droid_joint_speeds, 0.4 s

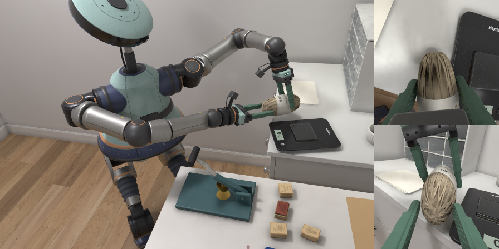R joints 92 -23 -104 74 -10 -12 -73, 321 403 105, 9 98 -17, 100 -9 0, 48. L joints 59 108 -43 114 98 -84 90, 342 495 107, 33 7 -94, 93 -21 31, 54. Torso joints 139. Camera 1118 -287 816, -74 33 -59, 47 88 -10

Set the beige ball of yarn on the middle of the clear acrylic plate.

[0.16, 0.02, -0.04, -0.28, 0.14, 0.04, 0.09, 0.42, 0.08, -1.12, 0.52, -0.65, -0.62, -0.79, -0.25, 0.34, -0.002]
